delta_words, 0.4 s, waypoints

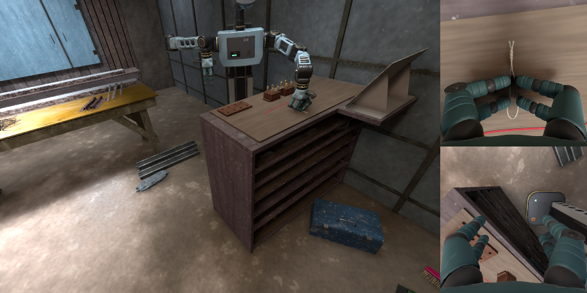R -99 375 1288, 0 100 0, 4 0 100, 89, tips 18 -53 131, 19 53 131, -19 53 131, -19 -53 131. L 402 520 1044, 0 100 0, -88 0 -47, 6, tips 19 11 109, 19 -12 109, -19 -12 109, -19 12 109. Base. Camera 1403, -5 57 82, 100 8 0

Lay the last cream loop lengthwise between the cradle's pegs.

R right 0 open 1t500500500i500500500m500500500r500500500 L down 1 tipaway 0 close 6t500492501i500507501m500507501r500493501 B500500500
